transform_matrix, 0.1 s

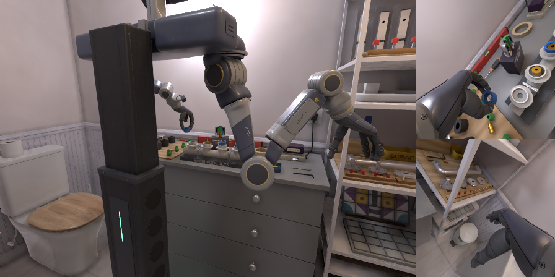R 209 -565 188, 0 1 -100, 50 -87 -1, 96, tips 15 -12 123, 21 106 124, 4 106 125, -13 107 122, -28 104 102. L 449 192 164, 0 0 -100, -96 27 0, 29, tips 15 -24 124, 24 -67 125, 7 -68 125, -10 -43 56, -22 -42 51. Base. Camera -524 -485 388, 85 47 -24, 48 -88 -1
right matrix: 0.866 0.501 -0.001 0.209 0.501 -0.866 0.007 -0.565 0.002 -0.007 -1.000 0.188; gripper: 0.096; thumb: 0.015 -0.012 0.123; index: 0.021 0.106 0.124; middle: 0.004 0.106 0.125; ring: -0.013 0.107 0.122; little: -0.028 0.104 0.102
left matrix: -0.272 -0.962 -0.001 0.449 -0.962 0.272 0.003 0.192 -0.003 0.002 -1.000 0.164; gripper: 0.029; thumb: 0.015 -0.024 0.124; index: 0.024 -0.067 0.125; middle: 0.007 -0.068 0.125; ring: -0.010 -0.043 0.056; little: -0.022 -0.042 0.051
base: 0.000 0.000 0.000

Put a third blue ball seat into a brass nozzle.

right matrix: 0.866 0.501 -0.002 0.209 0.501 -0.866 0.007 -0.565 0.002 -0.007 -1.000 0.188
left matrix: -0.347 -0.938 -0.002 0.441 -0.938 0.347 -0.005 0.140 0.005 0.000 -1.000 0.161; gripper: 0.014; thumb: 0.016 -0.035 0.121; index: 0.023 -0.061 0.123; middle: 0.006 -0.062 0.123; ring: -0.010 -0.043 0.055; little: -0.021 -0.041 0.051
